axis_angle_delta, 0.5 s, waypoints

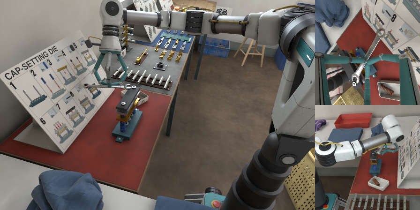R 616 -53 124, -16 45 -88, 28 -83 -48, 4, tips 0 -16 167, 4 1 166, -4 2 166. Base. Camera 313 574 597, 15 -79 -60, -96 -25 9

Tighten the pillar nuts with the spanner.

position: -1.5 -0.8 -0.5; rotation: 0.14 0.34 0.93 2.1; gripper: 0.7; thumb: 0.0 1.7 -1.1; index: -1.7 -0.8 -1.2; middle: 1.6 -0.9 -1.2
base: 0.0 0.0 0.0
